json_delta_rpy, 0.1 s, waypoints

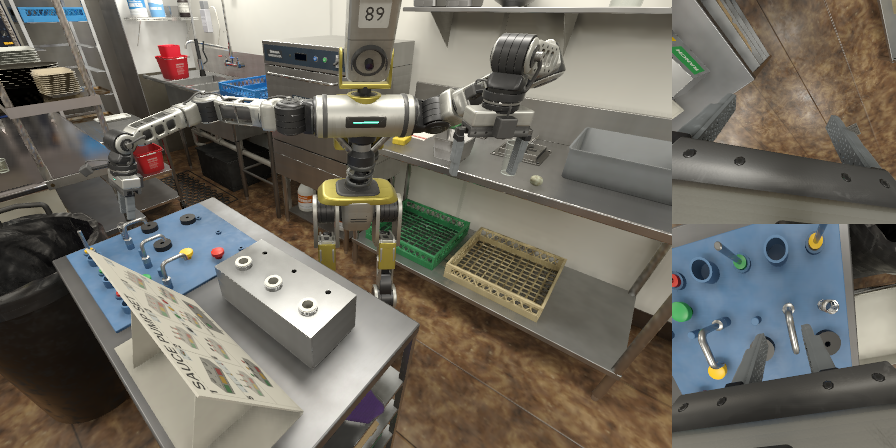R 198 -714 136, 16 -16 -97, -70 -71 1, 42. L 452 199 372, 0 0 -100, 0 100 0, 110. Base. Camera 1055 -130 646, -83 4 -55, 5 100 0

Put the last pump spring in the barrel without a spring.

{"right": {"position": {"x": -36.0, "y": -55.9, "z": -20.3}, "rotation": {"roll": 1.4, "pitch": 1.5, "yaw": 0.0}}, "left": {"position": {"x": 0.0, "y": 0.5, "z": 0.4}}, "base": {"forward": -0.1, "left": 0.0, "turn_left": 0.0}}
